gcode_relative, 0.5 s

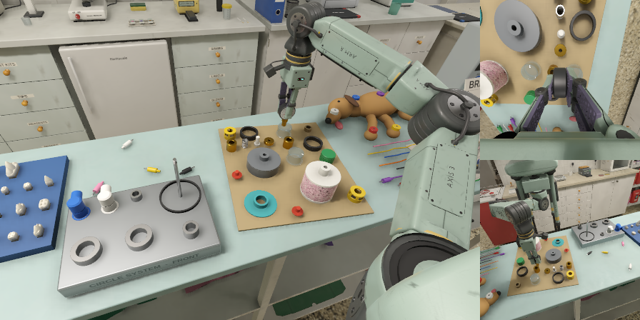R 781 -87 133, 0 0 -100, 100 -8 0, 19. Base. Camera 192 255 558, 68 -24 -69, -28 -96 5

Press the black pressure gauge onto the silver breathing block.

G91 G1 X-38.9 Y113.1 Z10.3 A-0.1 B0.1 C1.9 S9.5
